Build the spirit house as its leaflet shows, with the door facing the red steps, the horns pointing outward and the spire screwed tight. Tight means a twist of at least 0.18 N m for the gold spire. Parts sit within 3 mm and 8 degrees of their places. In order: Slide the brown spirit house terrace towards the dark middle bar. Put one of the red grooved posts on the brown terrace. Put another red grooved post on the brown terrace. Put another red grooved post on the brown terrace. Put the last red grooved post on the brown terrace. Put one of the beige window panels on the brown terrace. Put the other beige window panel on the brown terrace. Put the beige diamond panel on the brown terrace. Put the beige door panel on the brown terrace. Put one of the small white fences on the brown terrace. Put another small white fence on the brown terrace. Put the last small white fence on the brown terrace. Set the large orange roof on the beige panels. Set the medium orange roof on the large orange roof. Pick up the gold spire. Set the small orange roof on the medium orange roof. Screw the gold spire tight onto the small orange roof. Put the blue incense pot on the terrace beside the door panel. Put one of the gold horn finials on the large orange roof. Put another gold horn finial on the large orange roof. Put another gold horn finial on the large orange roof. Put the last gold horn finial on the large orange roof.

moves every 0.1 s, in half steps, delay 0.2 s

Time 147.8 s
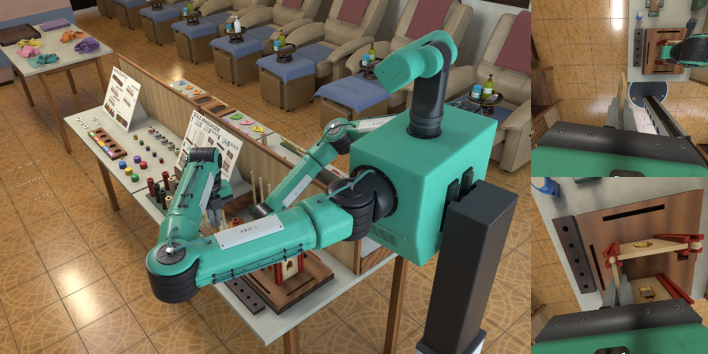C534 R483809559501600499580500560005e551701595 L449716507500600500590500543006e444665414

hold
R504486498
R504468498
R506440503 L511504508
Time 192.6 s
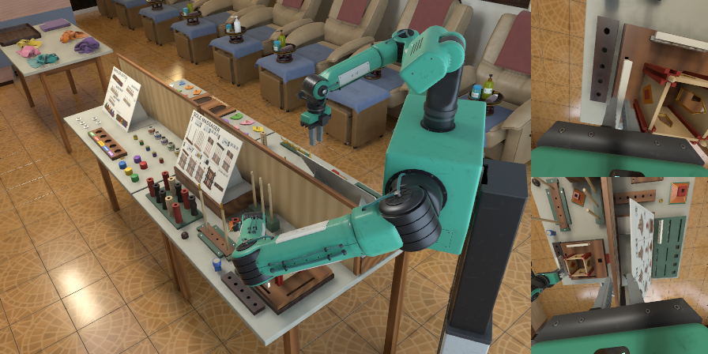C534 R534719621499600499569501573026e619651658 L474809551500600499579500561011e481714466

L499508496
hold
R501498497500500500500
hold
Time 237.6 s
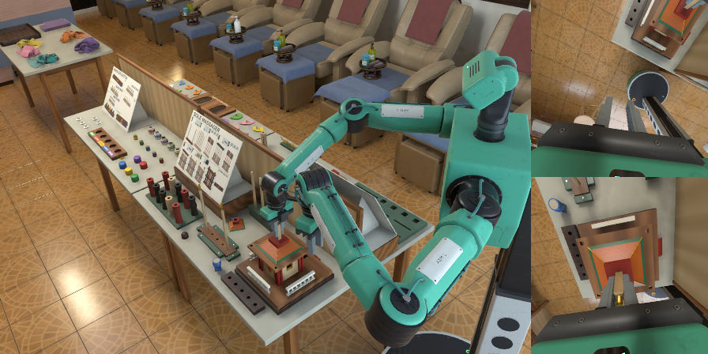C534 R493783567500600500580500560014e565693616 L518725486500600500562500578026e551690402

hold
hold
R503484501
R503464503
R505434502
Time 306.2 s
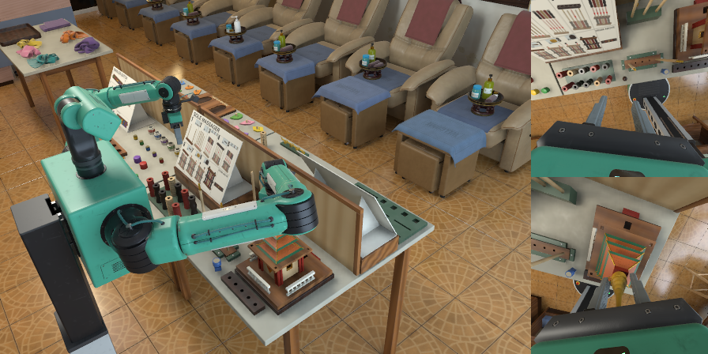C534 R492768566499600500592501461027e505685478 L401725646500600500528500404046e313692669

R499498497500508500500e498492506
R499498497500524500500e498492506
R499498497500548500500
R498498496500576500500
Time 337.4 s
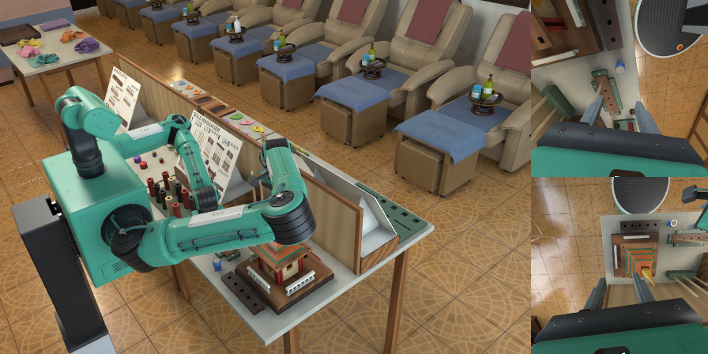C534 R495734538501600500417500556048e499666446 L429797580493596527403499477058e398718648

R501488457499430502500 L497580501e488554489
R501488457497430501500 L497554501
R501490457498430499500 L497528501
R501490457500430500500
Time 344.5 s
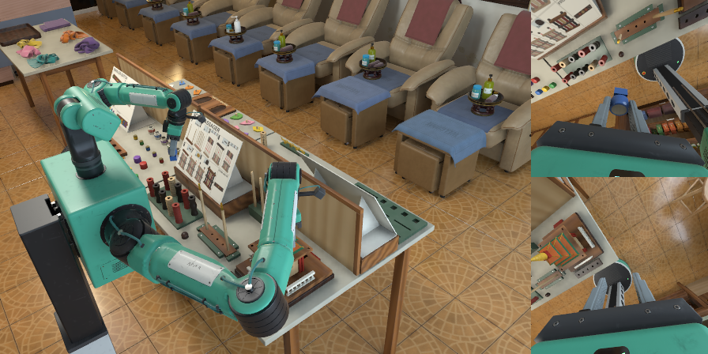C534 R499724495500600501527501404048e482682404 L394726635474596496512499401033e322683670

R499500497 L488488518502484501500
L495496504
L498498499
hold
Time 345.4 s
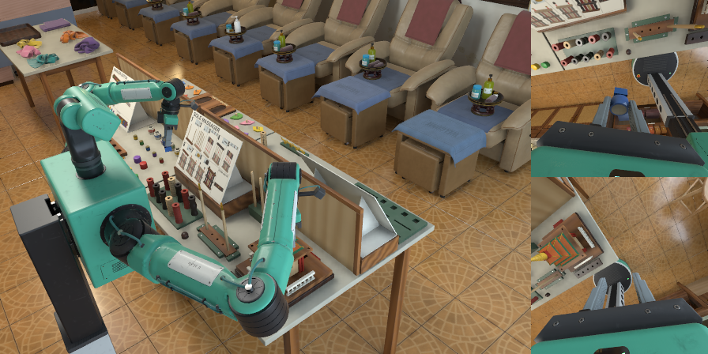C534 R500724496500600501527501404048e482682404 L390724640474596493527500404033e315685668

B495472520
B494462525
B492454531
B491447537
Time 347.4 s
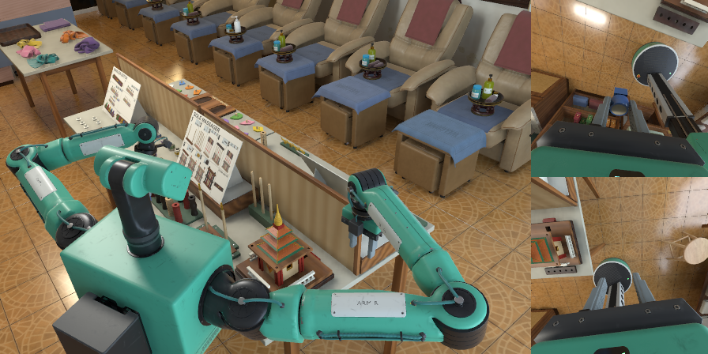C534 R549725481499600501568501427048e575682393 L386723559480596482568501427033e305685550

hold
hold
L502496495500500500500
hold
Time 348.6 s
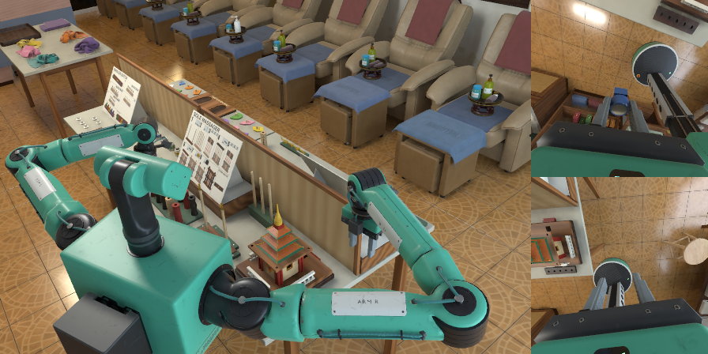C534 R548724482500600501569501427048e575682392 L385724560480596482569500427033e305685550

B502484513
B503479517
B504475521
B504471526
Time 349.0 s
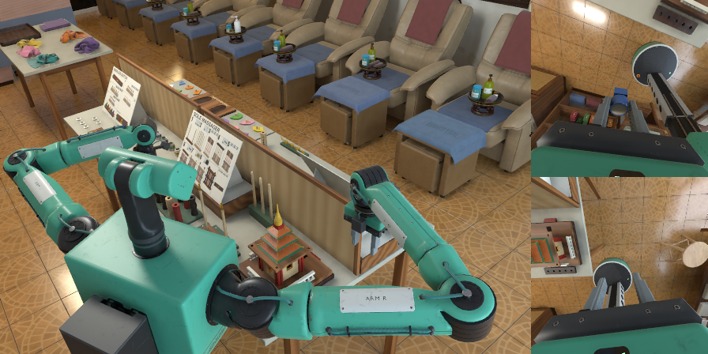C534 R553724485500600501572501430048e583682396 L386724556481596481572500430033e307685544

B504466529
B505461533
B506458536
B507454540
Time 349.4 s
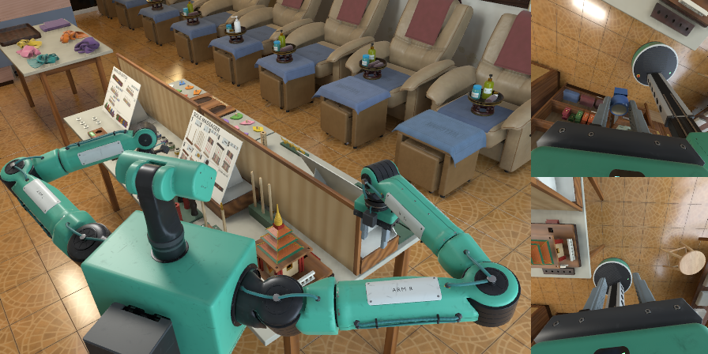C534 R561724491500600501578501437048e598682405 L389724547483596479578500437033e311685529

B508450543
B509447546
B509443548
B509440551
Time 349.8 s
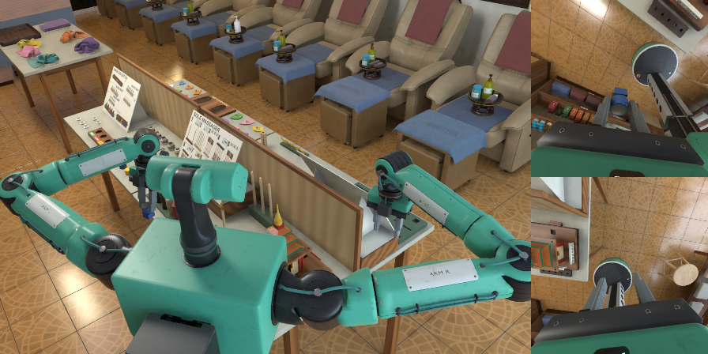C534 R571724501499600501584501446048e620682422 L394724537486596477584500446033e319685508

B510437554
B511435556
B512433558
B512431560
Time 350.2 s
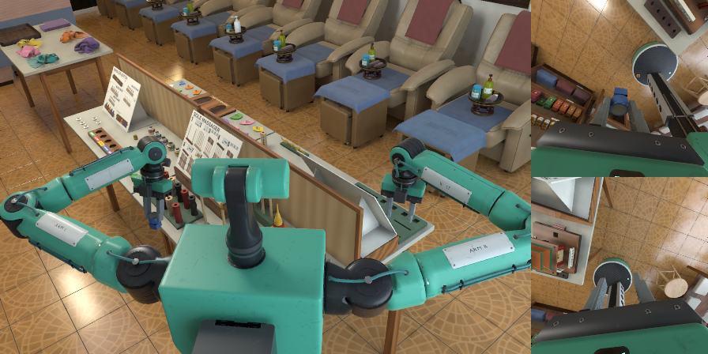C534 R583724516499600501592501460048e644682445 L402724523489596475592500460033e333685483

B512429561
B512427562
B513426563
B513425564
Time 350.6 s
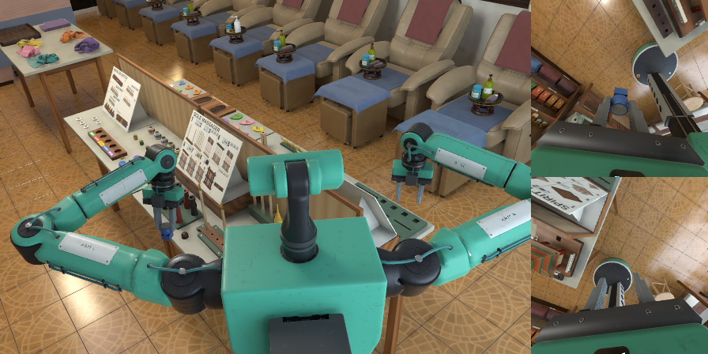C534 R594725536499600500597501477048e666682477 L415724510494596474597500478033e354685458

B513425565
B513425565
B513425565
B513425565
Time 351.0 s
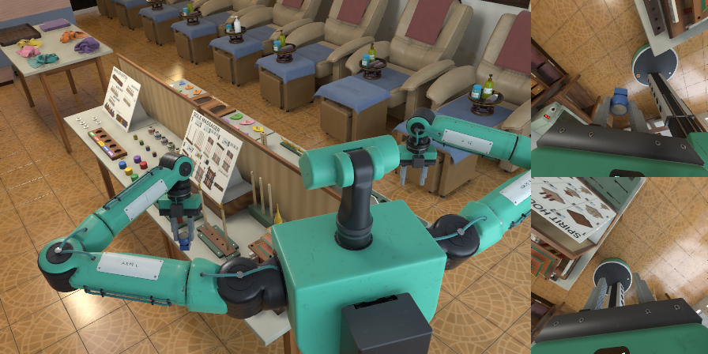C534 R601725559499600500600501497048e683682515 L430724499499596473600500497033e380685436

B513425564
B513426563
B513427562
B512429561
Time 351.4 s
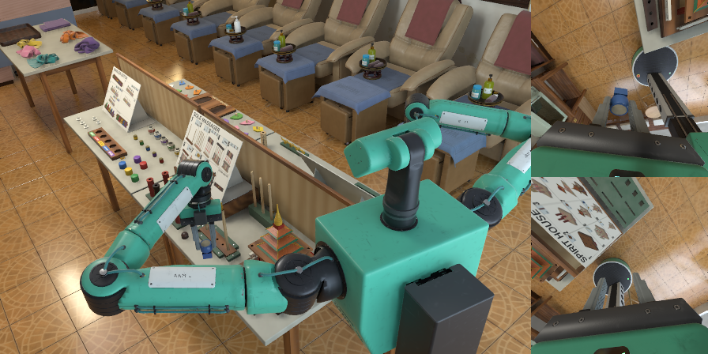C534 R604725582499600500599501516048e693682554 L447724491504596473599500516033e410685420

B511431559
B511433558
B511435556
B511438553
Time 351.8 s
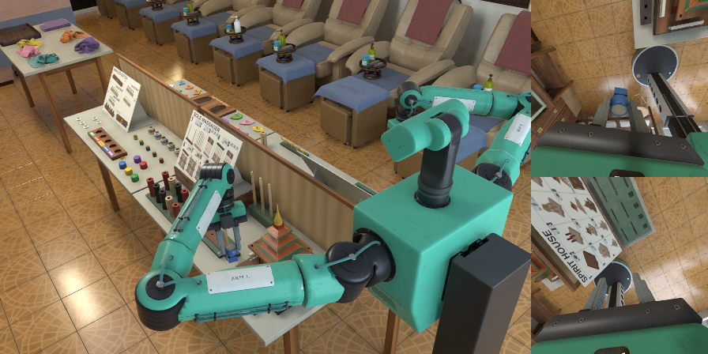C534 R602725606499600500594501535048e695682592 L467724486509596475594500535033e441685410

B510441551
B509444548
B508448545
B507451542
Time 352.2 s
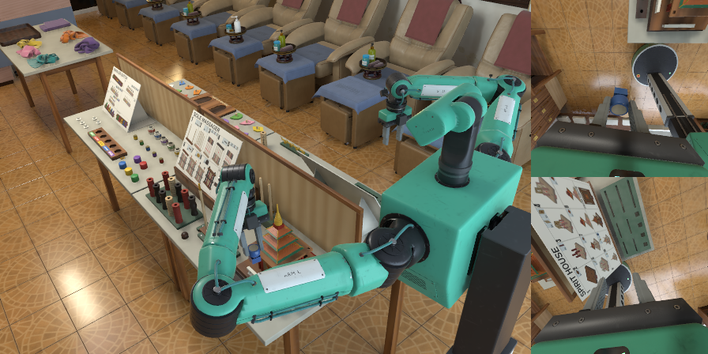C534 R598725622499600500588501547048e691682625 L480724485512596476588500547033e468685406

B507455539
B506458536
B505463532
B505467528
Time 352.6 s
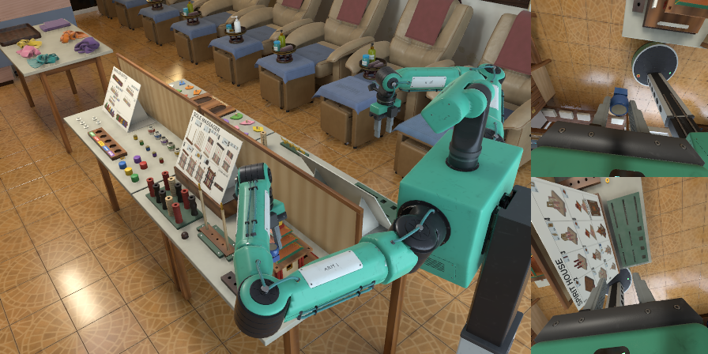C534 R593725636499600500582501557048e685682649 L491724485515596478582500557033e489685405

B504471524
B503476521
B502481517
B502486512
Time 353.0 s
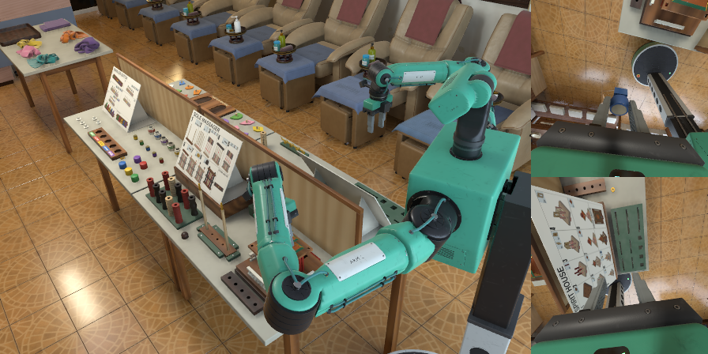C534 R589725644499600499578501563048e680682664 L499724487517596479578500563033e502685406

B501490508
B501495504
hold
hold
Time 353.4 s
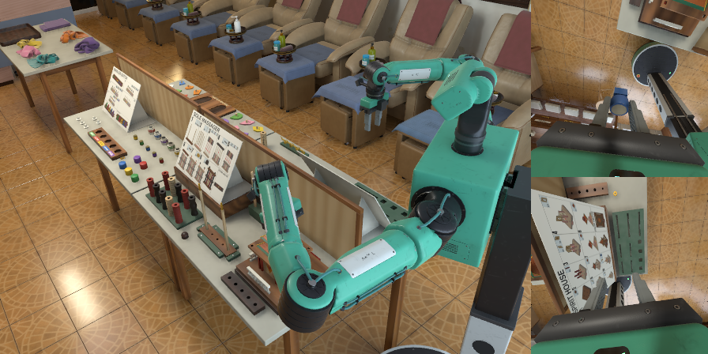C534 R587725647499600499576501565048e677682669 L501724487517596479576500565033e507685407

hold
hold
hold
L504500502500502500500
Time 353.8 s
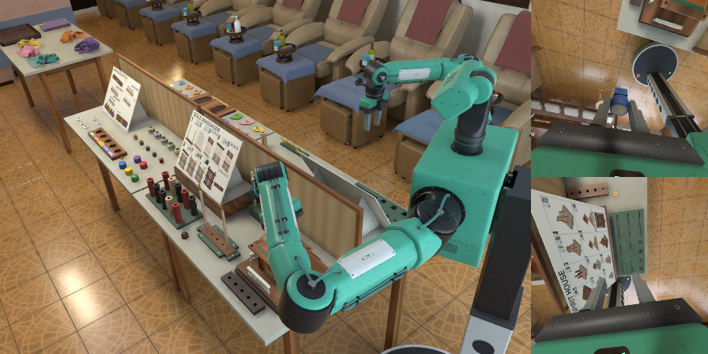C534 R587724646499600500576501565048e677682669 L501724487518596480576500565033e507685407

L505508520500510500500
L509518543500522500500
L511528570500534500500
L515538591500544500500
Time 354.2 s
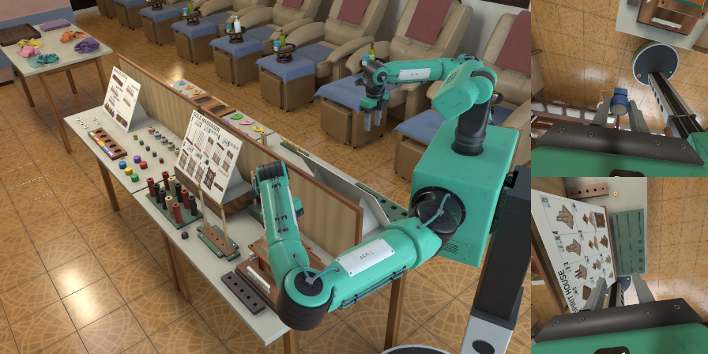C534 R587724646499600500576501565048e677682669 L502726491516596478581500559033e504684411

L517542599500548500500
L517542599501550502500e452494612
L517542599503550501500e461496614
L519540598503550501500
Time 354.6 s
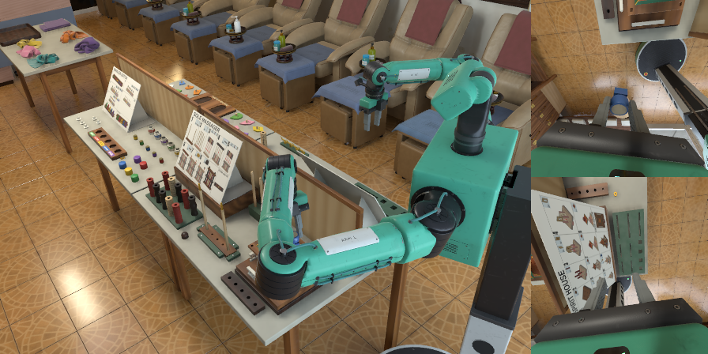C534 R587725647499600499576501565048e677682669 L505735512508596473596500528033e493683433

L517542599502550499500
L515542600502550499500
L515542600501548502500
L514542599501548502500e496516614
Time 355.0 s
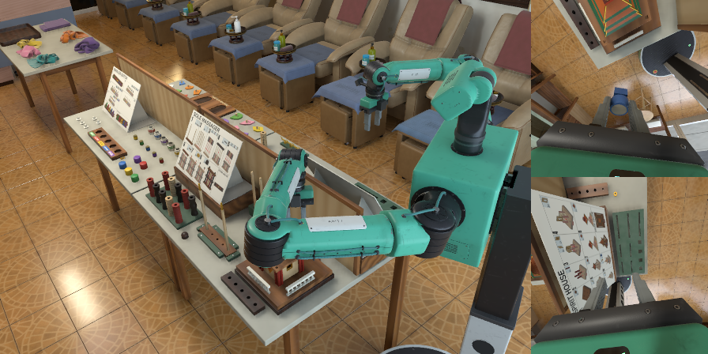C534 R587725647499600500576501565048e677682669 L508744533498596472600499491033e487685458

L515542600503550501500e503516610
L515542600503550501500e508518604
L514546599503552501500e515522603
L514552594501550502500e517524592
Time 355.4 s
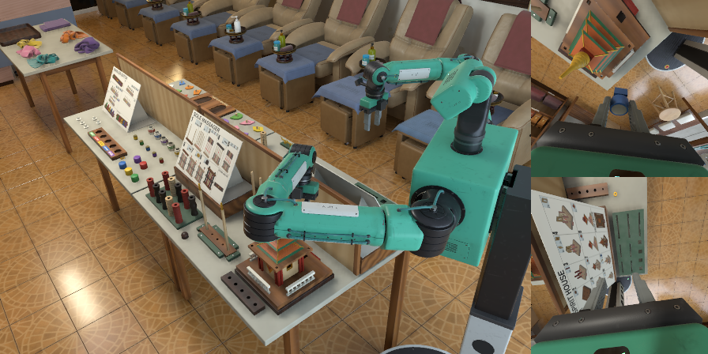C534 R587725647499600499576501565048e678682669 L511753556488596475590500457033e487688482

L513562588503544501500
L512572579502538499500
L508582565501532502500
L506592553501528502500
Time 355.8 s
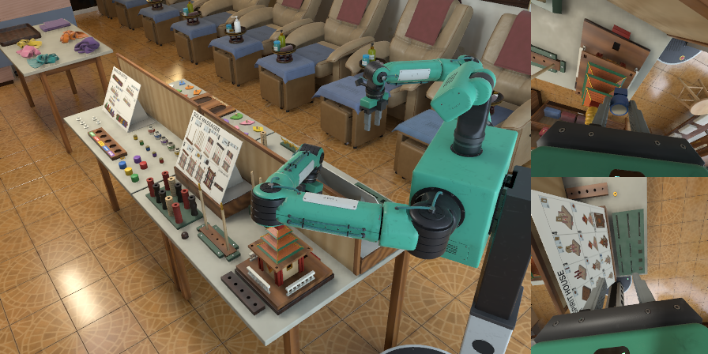C534 R587725647499600499576501565048e677683669 L514767575481596480571499430033e491695500

L505602536503520501500e521554543
L503606521503510501500
L500606507
L497604499
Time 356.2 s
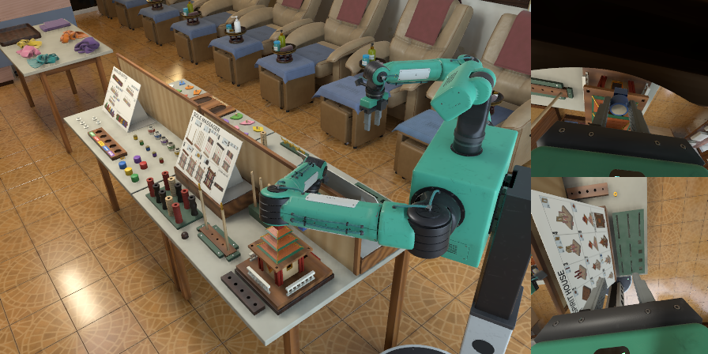C534 R587725647499600499576501565048e677682669 L516788584478596483560500420033e496707510

L498582497
L497554495
L498526497
hold
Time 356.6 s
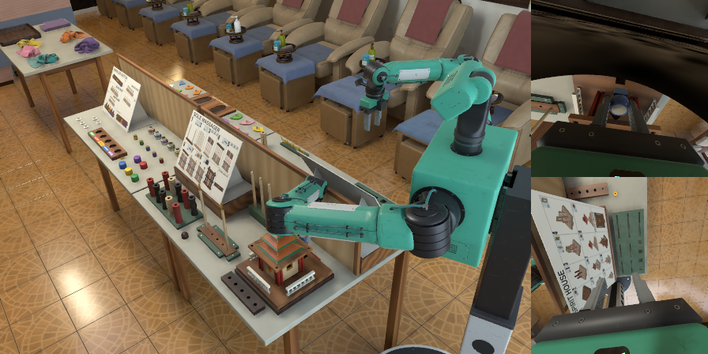C534 R587725647499600499576501565048e677682669 L515807585478596484560500420033e498718512

hold
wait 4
L500496496
hold
hold
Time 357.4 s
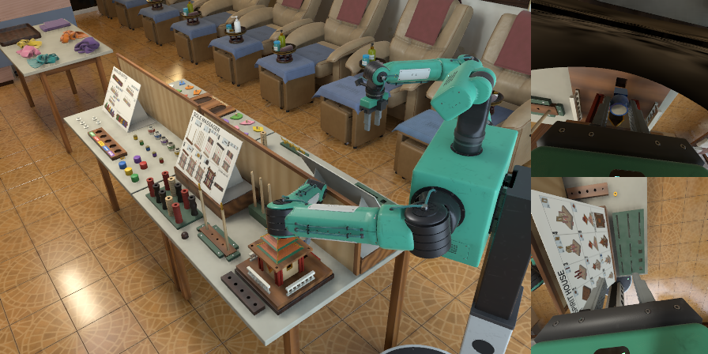C534 R587725647499600499576501565048e677682669 L515807585478596484560500420033e498719512

hold
L500516496499502498500e506504506
L499532494
L500540496
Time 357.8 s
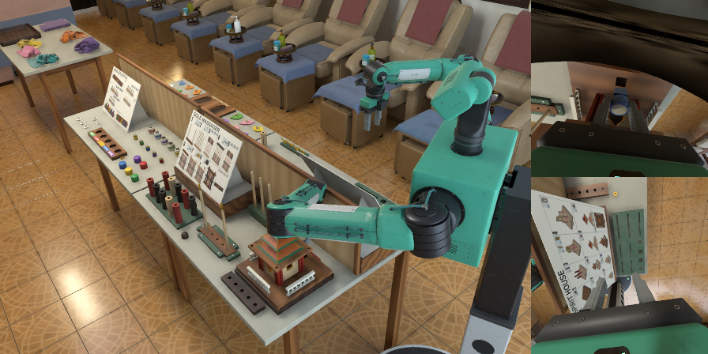C534 R587724647499600499576501565048e677682669 L515810584478596483559499419033e499719512

L502540496
L501532497
L501524497
L501520497
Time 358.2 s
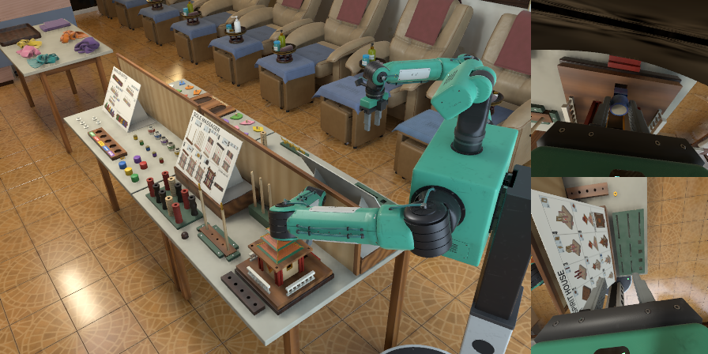C534 R587725647499600499576501565048e677682669 L515817584479596483559499419033e501724513

L501520497
L501520497
L501518497
L501510497
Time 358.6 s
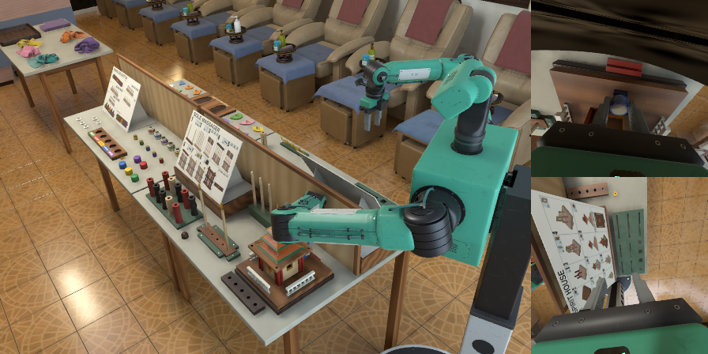C534 R587725647499600499576501565048e677682669 L515822584478596483559499419033e502727513

hold
hold
hold
L501498497500500500500
hold
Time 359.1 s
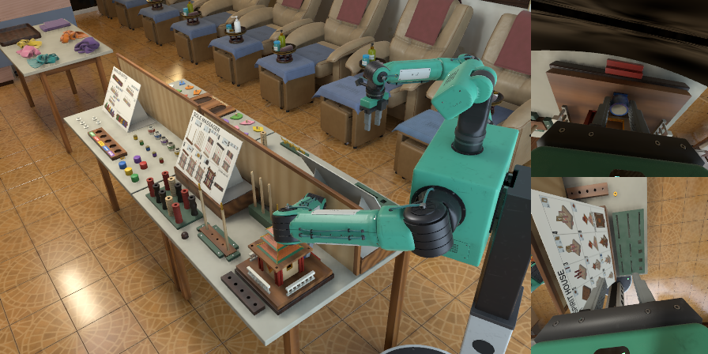C534 R587725647499600499576501565048e677682669 L515823584478596483559499419033e502727514

hold
hold
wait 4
L501498497500500500519
hold
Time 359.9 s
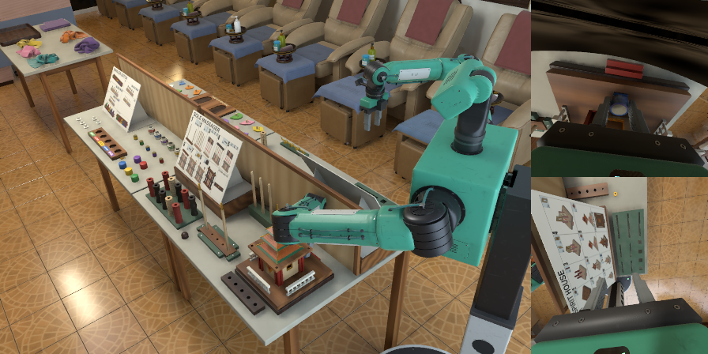C534 R587725647499600499576501565048e677682669 L515823584478596483559499419033e502727514

hold
hold
L501492497
L501474497
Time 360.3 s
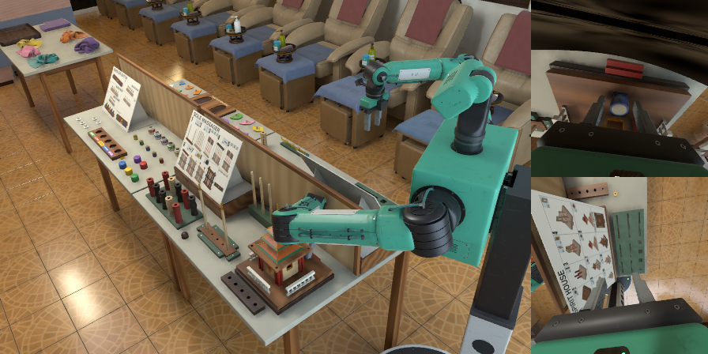C534 R587725647499600499576501565048e677682669 L515823584478596483559499419052e502727514

L501448497
L501418497
L501396497
L500384496e479432492
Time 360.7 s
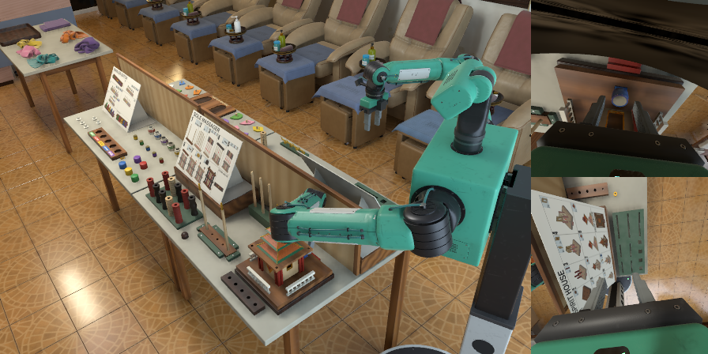C534 R587725647499600499576501565048e677682669 L515813584478596483559500419052e500722512

L497384490500498500500e478432483
L495388480502492499500e479436476
L493390469502484499500
L489392458503478498500
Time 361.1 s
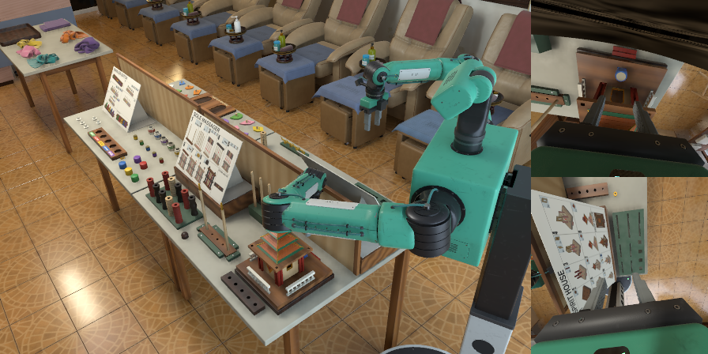C534 R587725647499600499576501565048e677682669 L514788582478596484561500421052e495708507

L488396452504476500500
L487398447504474500500
L487398447503472498500e484450446
L486398445503472498500e488444444
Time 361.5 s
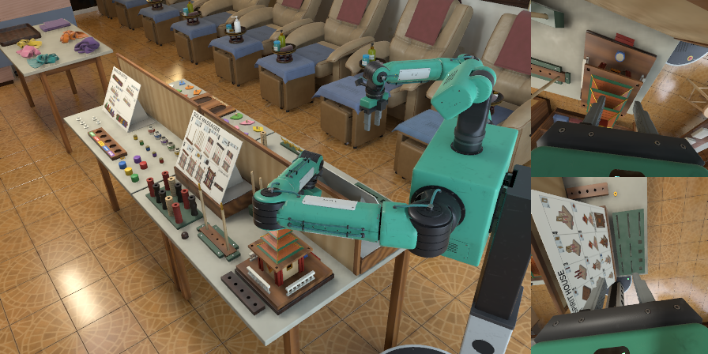C534 R587725647499600499576501565048e677682669 L512763572482597484575503434052e490696496

L485406439504470500500
L482428422506462499500
L476448409508454498500
L472462398508448498500
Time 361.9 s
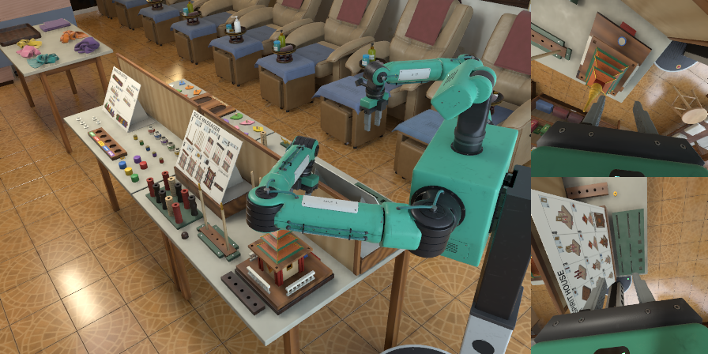C534 R587725647499600499576501565048e678682669 L509747560486598484587505451052e487687480

L472464394509446499500
L473464393509444499500e510488376
L474464394511444498500
L473464395511446498500
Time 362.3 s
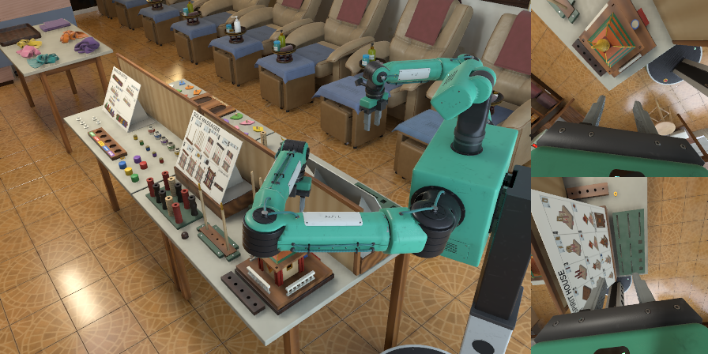C534 R587725647499600499576501565048e678682669 L502738536493599488600506494052e487685454

L473466395508446498500
L471466396508446498500
L471466396509446499500
L472464398509446499500
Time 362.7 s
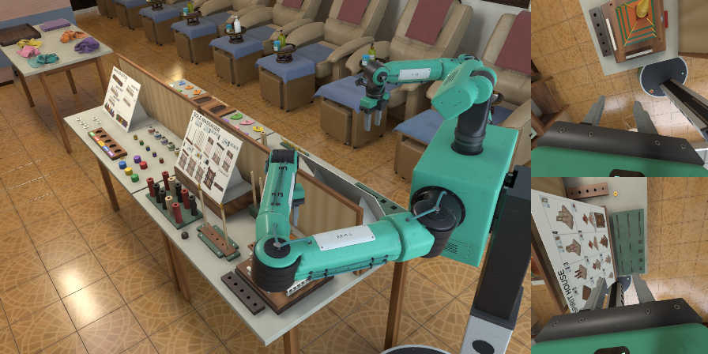C534 R587725647499600499576501565048e678682669 L497732517498600493596504529052e495685428

L476466405509450499500e558504405
L481474425506462499500
L487482450503474498500
L493490476502486499500
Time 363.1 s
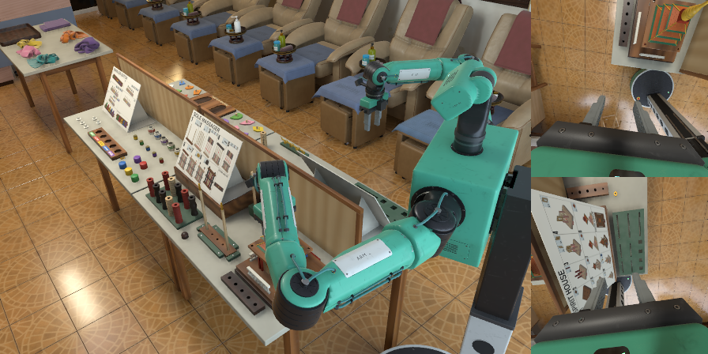C534 R587724646499600500576501565048e677682669 L491725496500600500578500562052e507687407

hold
hold
hold
hold
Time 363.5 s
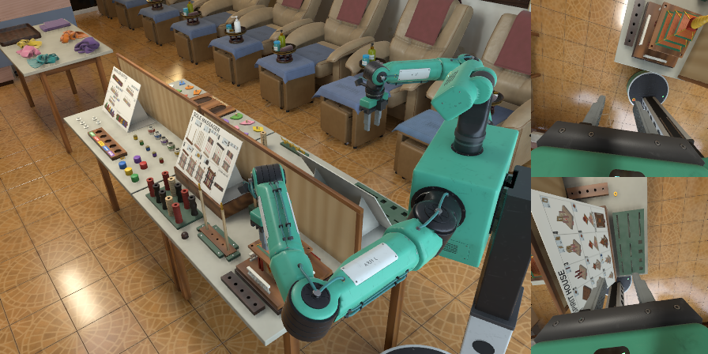C534 R587725647499600499576501565048e677682669 L490724495501600500576499565052e509688404

hold
L504500500
hold
hold
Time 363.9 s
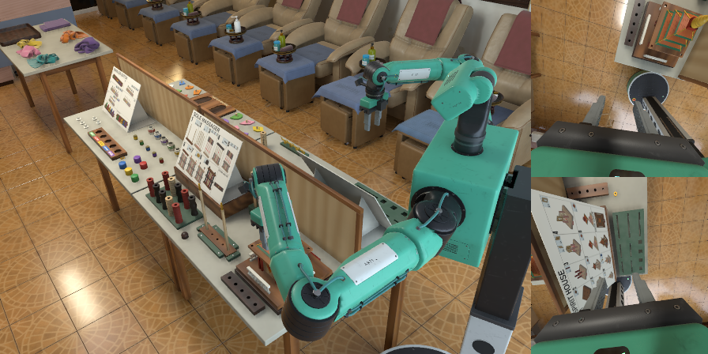C534 R587724647499600500576501565048e677682669 L490724495500600500576499565052e509687404

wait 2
B499498500
B497493500
B495486500
B492479501
